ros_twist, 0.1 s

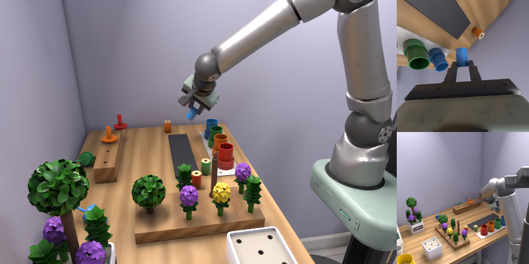R 491 -255 128, 4 -65 -76, 72 -51 48, 27. Base. Camera 648 626 462, -17 -89 -43, -98 18 1

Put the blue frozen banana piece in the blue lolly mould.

twist: {linear: {x: -0.109, y: 0.011, z: 0.047}, angular: {x: -0.43, y: 1.09, z: 0.55}}
gripper: {position: 0.024}
cmd_vel: {linear: {x: 0.000, y: 0.000}, angular: {z: 0.00}}
